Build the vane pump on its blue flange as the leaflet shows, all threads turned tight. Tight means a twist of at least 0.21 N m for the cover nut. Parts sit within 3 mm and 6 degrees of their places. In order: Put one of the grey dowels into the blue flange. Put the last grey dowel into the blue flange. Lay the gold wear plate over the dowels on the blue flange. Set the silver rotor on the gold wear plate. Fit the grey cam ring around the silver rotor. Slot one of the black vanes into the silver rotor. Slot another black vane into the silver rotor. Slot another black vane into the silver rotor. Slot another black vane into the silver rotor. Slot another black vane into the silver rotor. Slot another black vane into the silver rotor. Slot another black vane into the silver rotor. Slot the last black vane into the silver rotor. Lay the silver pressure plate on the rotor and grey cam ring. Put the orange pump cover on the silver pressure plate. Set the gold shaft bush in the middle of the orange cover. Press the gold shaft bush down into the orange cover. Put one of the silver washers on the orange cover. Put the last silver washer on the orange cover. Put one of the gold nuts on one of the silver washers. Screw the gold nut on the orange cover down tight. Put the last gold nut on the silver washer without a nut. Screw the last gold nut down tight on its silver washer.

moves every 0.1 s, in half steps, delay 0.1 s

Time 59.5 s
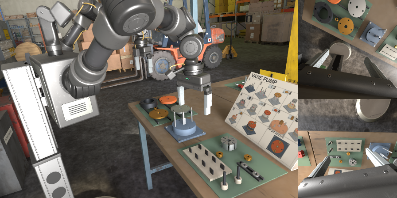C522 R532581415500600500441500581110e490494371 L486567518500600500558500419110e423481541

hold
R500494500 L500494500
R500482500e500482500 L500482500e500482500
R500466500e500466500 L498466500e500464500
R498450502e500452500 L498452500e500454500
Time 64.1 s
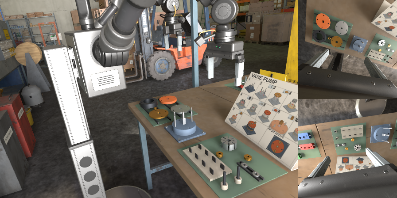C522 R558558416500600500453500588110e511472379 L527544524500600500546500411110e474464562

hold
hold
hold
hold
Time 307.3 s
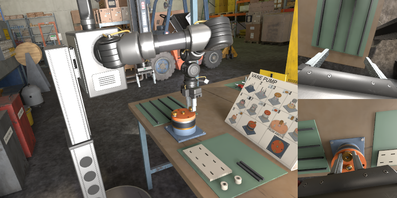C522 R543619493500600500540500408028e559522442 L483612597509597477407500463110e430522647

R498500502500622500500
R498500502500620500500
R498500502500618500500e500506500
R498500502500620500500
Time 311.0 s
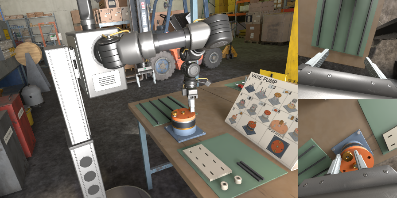C522 R543619493500600500512500401040e559519443 L483612597510597477407500463110e430522647

R500500500500380500500
R498500498500382500500e498488506
R500498500500382500500
R500498500500382500500
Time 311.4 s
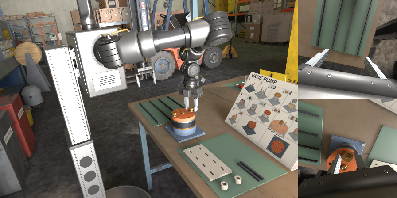C522 R543619493500600500582500442040e559517444 L483612597510597477407500463110e430522647

R500500500500380500500
R500500500500380500500e498486508
R500500500500382500500
R500500500500382500500e500502500
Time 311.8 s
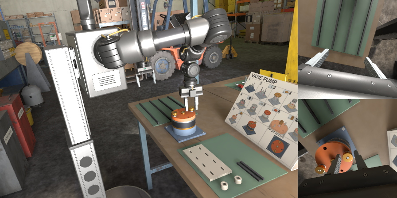C522 R543619493500600500598500522040e558515446 L483612597510597477407500463110e430522647

R500500500500388500500
R500500498500396500500
R500500498500422500500
R500500500500462500500
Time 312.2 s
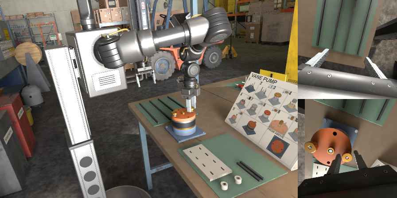C522 R543619493501600500553500585040e558514445 L483612597510597477407500463110e430522647

hold
hold
R500500500500500500460
hold
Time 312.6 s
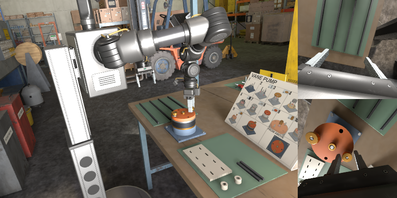C522 R543619493500600500538500592040e558514446 L483612597510597477407500463110e430522647

hold
hold
hold
hold
R500498500500520500500
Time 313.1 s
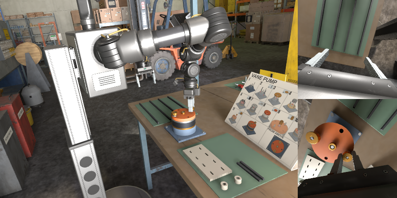C522 R543619493500600500538500592028e558514446 L483612597510597477407500463110e430522647

R500500500500556500500
R500500500500590500500
R500500500500610500500
R500500500500618500500
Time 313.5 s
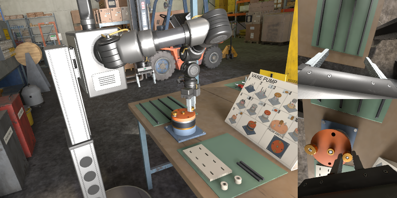C522 R543619493500600500574500568028e559516445 L483612597510597477407500463110e430522647

R500500500500620500500
R498500500502618500500e500510494
R498500500502620500500
R498500500500620500500
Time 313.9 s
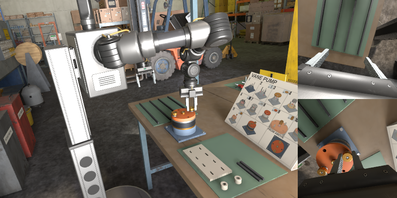C522 R543619493500600500598500480028e559519443 L483612597510597477407500463110e430522647

R498500500500618500500
R498500500500620500500e502508494
R498500500500618500500
R498500502500618500500
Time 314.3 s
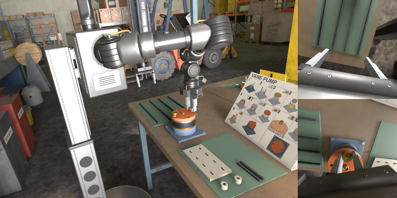C522 R543619493500600500560500420028e559521442 L483612597510597477407500463110e430522647

R498500502500618500500e502508494
R498500502500620500500
R498500502500620500500
R498500502500620500500e500508498
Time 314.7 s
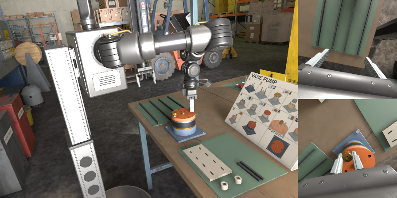C522 R543619493500600500471500404028e559524441 L483612597509597477407500463110e430522647

R498500502500620500500
R498500502500622500500
R498500502500620500500
R498500502500620500500e500506498
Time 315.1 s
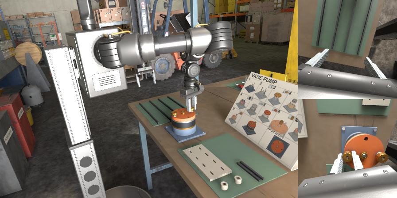C522 R543619493500600500409500458028e559526440 L483612597510597477407500463110e430522647

R498500502500620500500e500486506
R498500502500616500500
R498500502500606500500e500496502
R498500502500580500500
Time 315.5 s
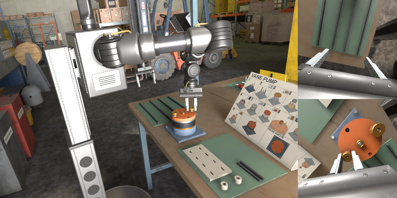C522 R543619493500600500404500527028e559524441 L483612597510597477407500463110e430522647

R500500502500542500500
hold
hold
R498500500502520500500
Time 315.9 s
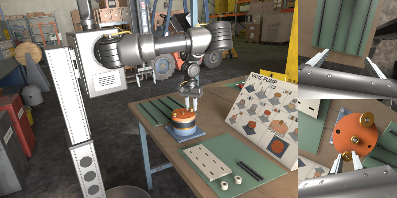C522 R543619493500600500414500551028e559525441 L483612597510597477407500463110e430522647

R498500500502536500500
R498500500500544500500
R498500500500542500500
R498500500500530500500
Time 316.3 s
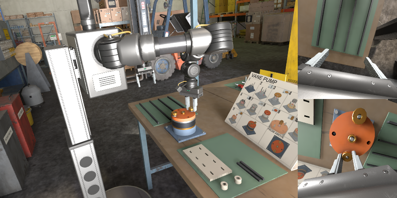C522 R543619493500600500429500570029e559526440 L483612597510597477407500463110e430522647

hold
hold
hold
R500500502500502500511
hold
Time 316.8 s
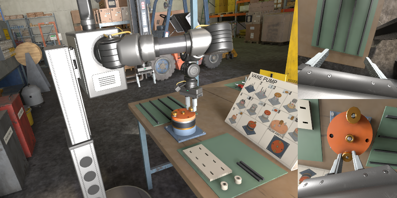C522 R543619493500600500433500574029e559526440 L483612597510597477407500463110e430522647

hold
hold
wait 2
R498486498
R498472498e498474500
